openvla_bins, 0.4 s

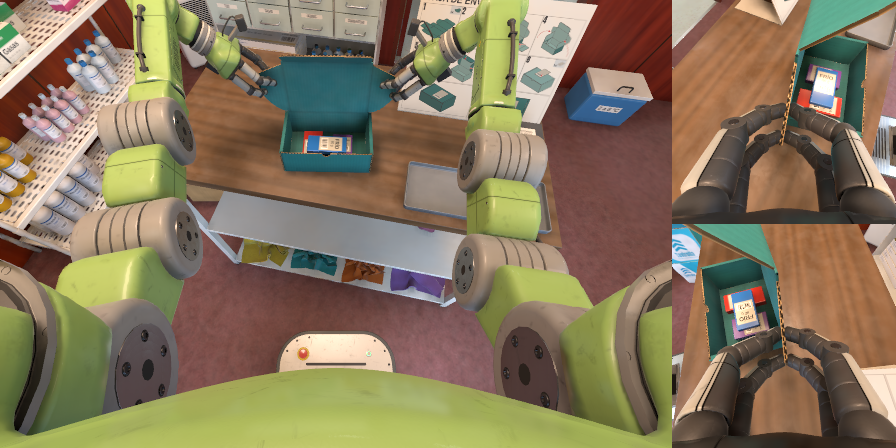R 134 -338 702, -64 17 75, 29 -85 44, 0, tips 18 -7 146, 18 6 145, -18 8 146, -18 -4 145. L -173 -351 709, 65 21 73, 21 87 -44, 0, tips 19 10 145, 18 -3 144, -18 -7 146, -18 5 145. Base. Head 0 63. Camera 637, 0 -45 -89

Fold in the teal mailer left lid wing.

126 129 127 128 138 147 0 128 126 130 127 132 131 127 131 132 127 124 132 129 131 127 128 118 110 0 128 131 130 128 125 132 128 125 132 128 132 133 128 128 128 128 128
